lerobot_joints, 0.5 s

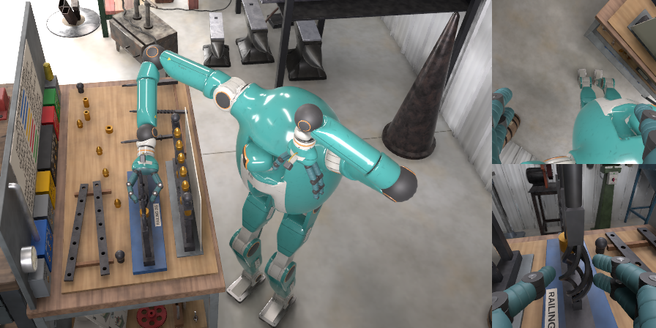R joints 22 98 -36 128 -71 -4 -119, 455 -254 980, 70 61 -37, 67 -74 2, 39, tips 0 -28 145, 12 28 147, -12 28 147. L joints 132 80 -65 112 -42 113 -15, 276 208 1275, 0 0 -100, 0 -100 0, 126, tips 0 75 145, 12 -74 147, -12 -74 147. Torso joints 473. Base. Camera 1212 689 2446, -55 -39 -73, -63 78 6
{"right_j1.pos": 22.3, "right_j2.pos": 97.7, "right_j3.pos": -36.4, "right_j4.pos": 127.7, "right_j5.pos": -71.2, "right_j6.pos": -3.6, "right_j7.pos": -119.3, "right_grip.pos": 31, "right_thumb_x.pos": 0.0, "right_thumb_y.pos": -28.5, "right_thumb_z.pos": 145.3, "right_index_x.pos": 11.5, "right_index_y.pos": 27.7, "right_index_z.pos": 146.6, "right_middle_x.pos": -11.5, "right_middle_y.pos": 28.0, "right_middle_z.pos": 146.9, "left_j1.pos": 132.3, "left_j2.pos": 80.0, "left_j3.pos": -64.7, "left_j4.pos": 112.4, "left_j5.pos": -41.7, "left_j6.pos": 113.3, "left_j7.pos": -14.9, "left_grip.pos": 100, "left_thumb_x.pos": 0.0, "left_thumb_y.pos": 75.1, "left_thumb_z.pos": 145.4, "left_index_x.pos": 11.5, "left_index_y.pos": -74.0, "left_index_z.pos": 146.6, "left_middle_x.pos": -11.5, "left_middle_y.pos": -74.0, "left_middle_z.pos": 146.6, "t1.pos": 472.5, "forward.pos": 0.0, "left.pos": 0.0, "turn_left.pos": 0.0}

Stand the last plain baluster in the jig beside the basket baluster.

{"right_j1.pos": 3.0, "right_j2.pos": 94.0, "right_j3.pos": -14.6, "right_j4.pos": 127.7, "right_j5.pos": -69.4, "right_j6.pos": 2.0, "right_j7.pos": -123.3, "right_grip.pos": 15, "right_thumb_x.pos": 0.0, "right_thumb_y.pos": -13.6, "right_thumb_z.pos": 140.8, "right_index_x.pos": 11.5, "right_index_y.pos": 15.5, "right_index_z.pos": 143.3, "right_middle_x.pos": -11.5, "right_middle_y.pos": 14.8, "right_middle_z.pos": 143.6, "left_j1.pos": 132.2, "left_j2.pos": 80.0, "left_j3.pos": -64.8, "left_j4.pos": 112.4, "left_j5.pos": -41.8, "left_j6.pos": 113.3, "left_j7.pos": -14.9, "left_grip.pos": 100, "left_thumb_x.pos": 0.0, "left_thumb_y.pos": 75.1, "left_thumb_z.pos": 145.4, "left_index_x.pos": 11.5, "left_index_y.pos": -74.0, "left_index_z.pos": 146.6, "left_middle_x.pos": -11.5, "left_middle_y.pos": -74.0, "left_middle_z.pos": 146.6, "t1.pos": 472.8, "forward.pos": -0.1, "left.pos": -0.2, "turn_left.pos": 0.0}
